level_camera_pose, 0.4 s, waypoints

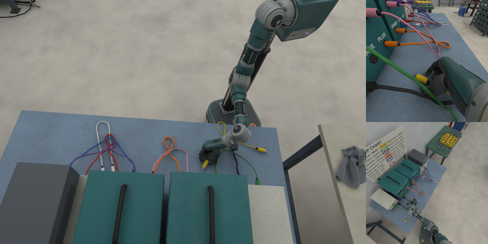R 200 1093 395, -18 82 -54, -95 1 32, 18, tips 15 24 124, 15 70 125, 6 44 74, -10 40 66, -21 39 60. Base. Camera 1108, 7 87 49, 100 -8 0
R550773349482582446405501532018t500500500i500500500m500500500r500500500l500500500 B500500500

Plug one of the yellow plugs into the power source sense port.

R550773349482583447406501533011t500505500i500496500r500500501
